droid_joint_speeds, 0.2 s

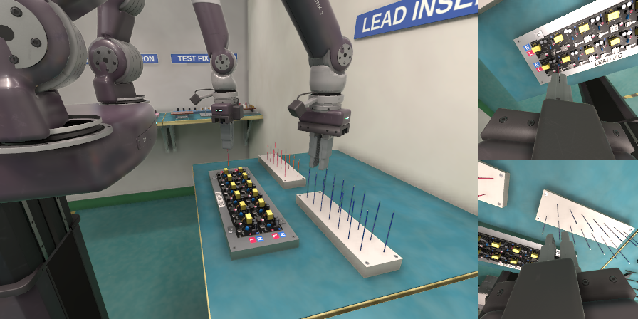R joints -14 45 11 85 0 40 -19, 512 -80 132, 0 0 -100, 54 -84 0, 12. L joints -14 14 31 119 -3 15 -16, 335 125 133, 0 1 -100, -53 -85 -1, 0. Torso joints 880. Base. Camera 228 -516 326, 20 92 -35, 97 -22 -2

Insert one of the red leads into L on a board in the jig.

[0.00, -0.01, 0.00, 0.01, 0.00, -0.01, 0.00, 0.87, -0.10, 0.07, 0.10, 0.01, -0.02, -0.17, 0.12, 1.00, 0.000, 0.000, 0.000, 0.00]
